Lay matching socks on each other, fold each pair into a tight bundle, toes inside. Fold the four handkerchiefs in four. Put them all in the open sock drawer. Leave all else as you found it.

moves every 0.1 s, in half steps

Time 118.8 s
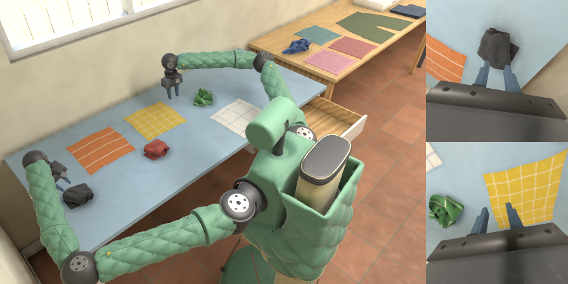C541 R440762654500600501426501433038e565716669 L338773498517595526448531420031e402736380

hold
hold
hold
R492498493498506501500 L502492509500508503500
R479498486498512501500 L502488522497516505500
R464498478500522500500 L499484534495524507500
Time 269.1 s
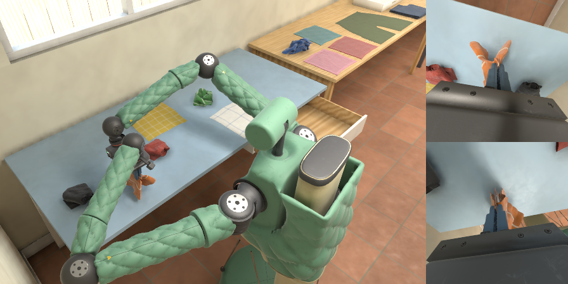C541 R399769523510599490571500570003e492684603 L415769507491599510429500430003e402737380

hold
R509500505 L508500504
R516504510 L515504509
R521510516e502506509 L522510518
R526514520 L528514521
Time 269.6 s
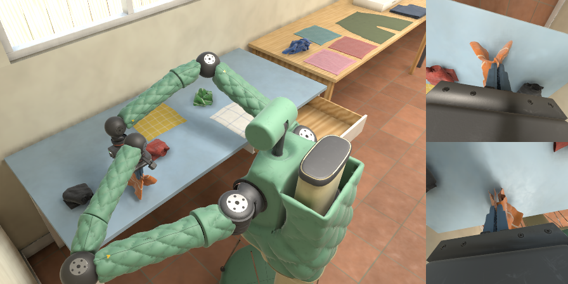C541 R402770525510599490571500570003e494683605 L417770509491599510429500430003e401737382

R530514522 L529514523e487500528
R529514523498500501500 L530514522498500501500e486498527
R529514523 L530512522497500503500
R529514523497500503500 L530514522497500503500
R530512522497500505500 L529514523497500503500
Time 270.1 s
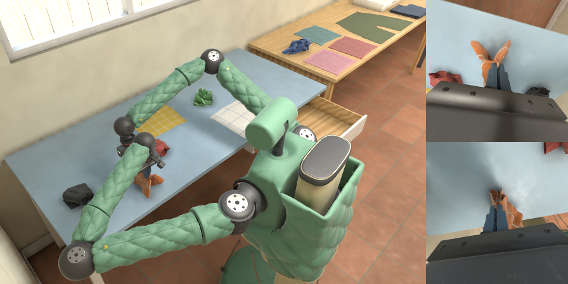C541 R409775530509599489571501570003e499683612 L424775515489599508429498430003e397736391

R530514522497500505500 L529514520498500504500
R529512523495500504500 L529512520497500505500
R528514521494500505500 L528512521495500507500
R528514521493498508500 L529514523492500506500
R526514523493500508500 L528516521491500508500
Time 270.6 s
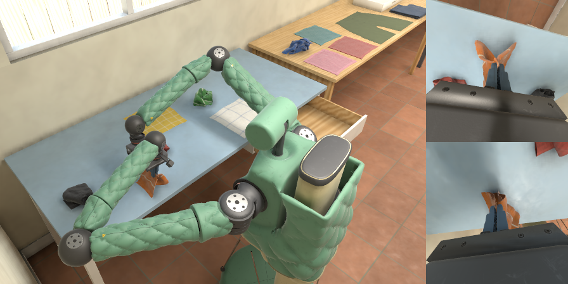C541 R415779536504599485571508570003e506685622 L430779520485599504429492430003e392736403

R526514523493500508500 L528516521492500509500
R526514520492500506500 L528514521493500508500e484496554
R523512515492500506500 L524510517494500505500
R516506513495500507500 L517506512495500504500
R511502507 L509502505
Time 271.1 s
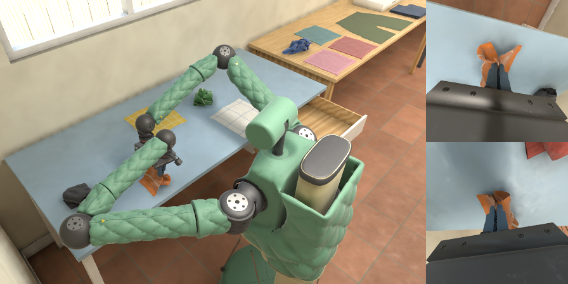C541 R421783541498598479570517569003e512687630 L436783525479598498430484431003e389734415

hold
hold
hold
hold
hold
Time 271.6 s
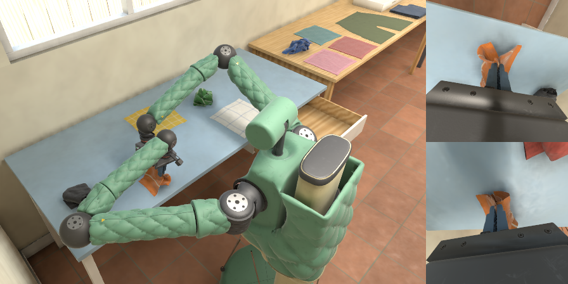C541 R421783541498598479570517569003e513687631 L436783525479598498430483431003e389734416

L504498502
hold
hold
hold
R507500505497500503500 L507498505497500503500
R512502511494500505500 L513502510493500508500
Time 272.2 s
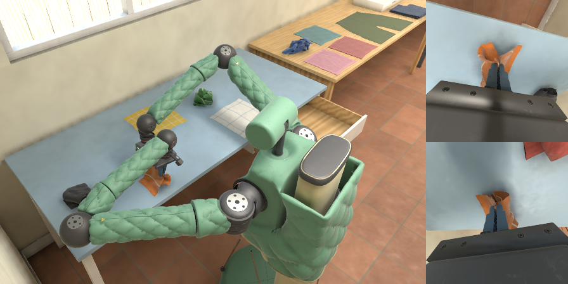C541 R421783541497598478570518569003e513688631 L436783525478598498430483431003e389734417

R519506518492500509500 L519506518490500510500
R523510522489500512500 L523510522489500512500e492476570
R523512522487500513500 L525510521487500513500e497454577
R523512522486500514500 L525510521486500514500e501438581
R525510521486500514500 L525512521487500513500e506440580
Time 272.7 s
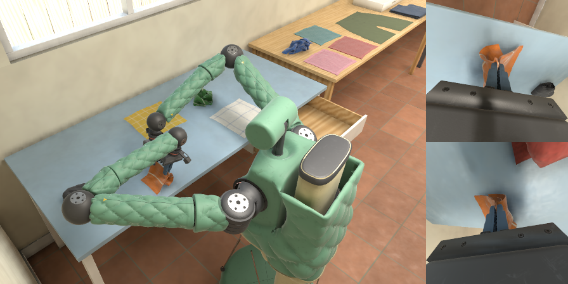C541 R426786546488594468567531567003e523693642 L441786530468594488432468434003e387724436

R525510521487500513500 L525512521487500513500e507438579
R525514521487500513500 L525512521487500513500e511442584
R523514520489500512500 L525512521489500512500e518440586
R523514522489500512500 L525514521489500512500e522438585
R522514521489500512500 L523514520489500512500e528438585
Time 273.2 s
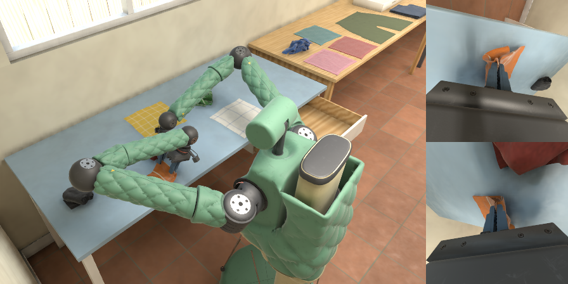C541 R431790551479589459564544563003e534700653 L447790535459589479436455437003e392707457

R522516521487500513500 L523514520488500510500e532446590
R523514522487500513500 L525514521488500510500e527464588
R523512522489500512500 L525514521489500512500e521486583
R523516520490500510500 L523514520490500510500e527482581
R517510515492500509500 L517510515492500509500e528474567
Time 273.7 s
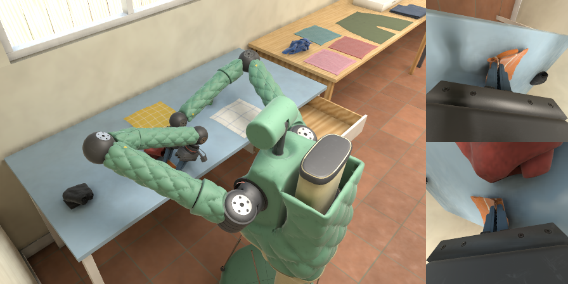C541 R437795557469581450558558557003e546710662 L453795541449581469442442443003e399697479

R513508510495500507500 L513506510494500505500e529472551
R507502505497500503500 L508504504497500503500
R502498499
hold
hold
